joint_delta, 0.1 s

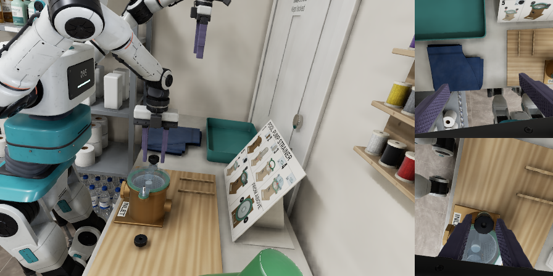R joints 136 17 -134 111 -51 57 149, 396 -95 170, 0 0 -100, 100 8 0, 44. L joints 139 21 -117 48 -51 115 -150, 500 240 473, 0 0 -100, 9 -100 0, 128. Torso joints 351. Base. Camera 489 -868 602, 8 91 -40, 99 -3 14

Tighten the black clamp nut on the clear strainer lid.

R469526538499459532313500 B500500500
